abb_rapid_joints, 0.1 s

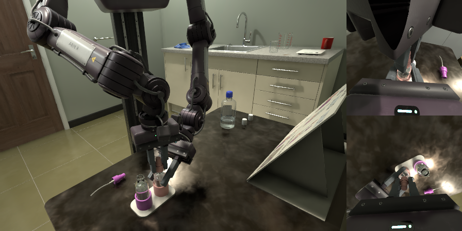R joints 35 13 -47 55 -66 -54 99, 491 -98 97, 0 -1 -100, -1 -100 1, 21. L joints 19 1 -46 40 -19 12 2, 496 -104 60, 47 -75 -46, -85 -53 0, 33. Torso joints 931. Base. Camera 901 -215 436, -84 34 -42, 40 91 -6
T_ROB_R: MoveAbsJ [35.2,12.7,-47.5,55.1,-65.7,-53.6,99.2], vmax, fine, tool0;
T_ROB_R: g_MoveTo 21.4;
T_ROB_L: MoveAbsJ [18.5,1.0,-45.7,39.6,-18.7,12.4,2.2], vmax, fine, tool0;
T_ROB_L: g_MoveTo 33.0;
Set_torso [931.5];
Set_base [0.0,0.0,0.0];

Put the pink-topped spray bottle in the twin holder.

T_ROB_R: MoveAbsJ [31.6,11.1,-40.0,55.9,-64.0,-59.0,118.8], vmax, fine, tool0;
T_ROB_R: g_MoveTo 12.5;
T_ROB_L: MoveAbsJ [18.2,1.0,-45.7,39.9,-18.5,12.2,2.1], vmax, fine, tool0;
T_ROB_L: g_MoveTo 24.2;
